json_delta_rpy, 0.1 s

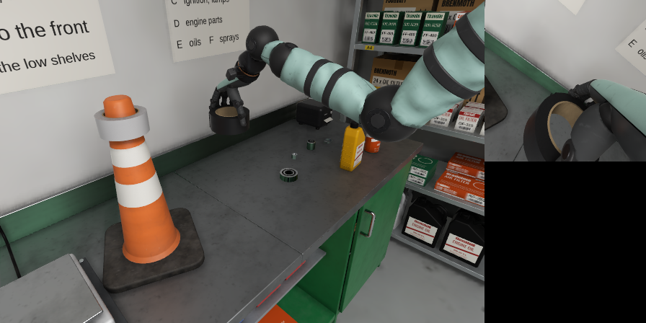R 563 350 352, 3 2 -100, 86 51 3, 96, tips 14 -13 122, 27 113 121, 5 112 124, -16 106 121, -39 99 104. Base. Camera -230 461 645, 86 -16 -48, -20 -98 -3

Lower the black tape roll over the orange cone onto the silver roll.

{"arm": {"position": {"x": -0.2, "y": 17.8, "z": 15.9}, "rotation": {"roll": 0.1, "pitch": -0.5, "yaw": 1.1}, "grip": 0.99, "middle": {"middle_x": 0.0, "middle_y": -1.3, "middle_z": 0.8}}}
